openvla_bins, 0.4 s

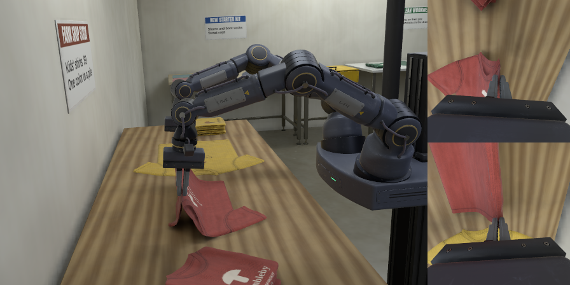R -130 27 1553, -7 96 26, -99 -4 -12, 3. L -89 135 1173, -7 96 26, -99 -4 -12, 5. Base. Camera 588, -5 -96 -27

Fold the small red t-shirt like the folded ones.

123 87 116 127 124 142 0 122 86 116 128 124 144 15 128 128 128
